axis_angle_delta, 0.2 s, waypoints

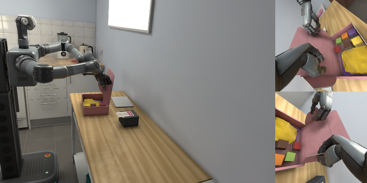R 589 -223 1013, 28 -13 -95, 62 78 8, 6, tips 16 36 122, 24 57 122, 6 60 123, -14 65 122. L 584 -12 1011, 27 11 -96, -37 93 0, 20, tips 17 -29 123, 25 -65 125, 6 -65 124, -14 -66 121. Base. Camera 253 -1598 1478, 38 87 -32, 92 -37 9

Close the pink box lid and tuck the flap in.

right position: -0.3 -0.3 0.2; rotation: -0.18 -0.21 -0.96 0.1; gripper: 1.6; thumb: 0.1 -0.8 0.1; index: 0.1 0.7 0.2; middle: 0.0 0.5 0.1; ring: -0.1 0.5 -0.2
left position: 0.0 0.0 0.2; gripper: 2.0; thumb: 0.0 0.0 0.1; index: 0.0 0.0 -0.1; middle: 0.0 0.0 0.0; ring: 0.0 0.0 0.0
base: 0.0 0.0 0.0
